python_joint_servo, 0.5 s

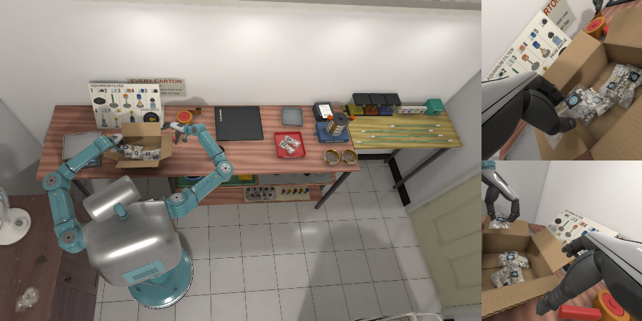R joints 73 71 -56 90 118 -49 -14, 563 -321 186, 9 50 -86, 87 39 31, 96, tips 15 -12 123, 21 106 124, 4 106 126. L joints 99 11 -79 81 63 -73 44, 581 -42 173, 0 0 -100, -89 47 0, 22, tips 15 -24 125, 21 -61 126, 4 -61 125. Torso joints 275. Base. Camera -483 -190 1734, 42 -26 -87, -38 -92 10
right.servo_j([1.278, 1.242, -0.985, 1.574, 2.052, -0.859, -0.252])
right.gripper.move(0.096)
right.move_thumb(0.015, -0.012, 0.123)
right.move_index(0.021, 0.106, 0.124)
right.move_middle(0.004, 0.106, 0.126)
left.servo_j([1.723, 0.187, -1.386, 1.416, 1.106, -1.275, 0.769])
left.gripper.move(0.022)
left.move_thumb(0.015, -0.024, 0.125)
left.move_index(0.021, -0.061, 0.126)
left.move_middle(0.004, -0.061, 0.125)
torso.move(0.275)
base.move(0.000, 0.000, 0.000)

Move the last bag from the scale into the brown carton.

right.servo_j([1.169, 1.224, -0.970, 1.478, 2.115, -0.705, -0.314])
right.move_thumb(0.015, -0.012, 0.124)
left.servo_j([1.629, 0.013, -1.498, 1.248, 0.930, -1.229, 0.997])
left.gripper.move(0.007)
left.move_thumb(0.016, -0.034, 0.123)
left.move_index(0.021, -0.055, 0.124)
left.move_middle(0.004, -0.060, 0.125)
